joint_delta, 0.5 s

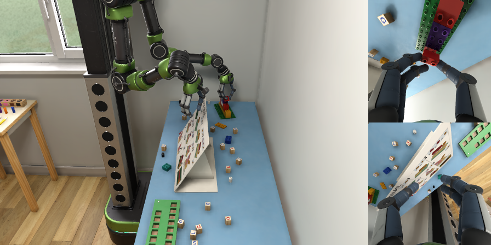R joints 35 -12 132 43 -109 114, 355 -322 1087, 1 0 -100, -64 -77 -1, 43, tips 0 -31 145, 12 30 147, -12 30 147. L joints 11 2 78 7 -44 -161, 529 254 854, 3 -32 -95, 89 43 -12, 18, tips 0 20 145, 12 -22 147, -12 -8 143. Torso joints 802. Base. Camera 417 -1391 1693, -8 85 -53, 100 8 -3

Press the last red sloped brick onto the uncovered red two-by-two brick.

R500500500500500500501t500500500i500501500m500501500 L494503473489525520485t500491497i500516495m500500500 B500500500
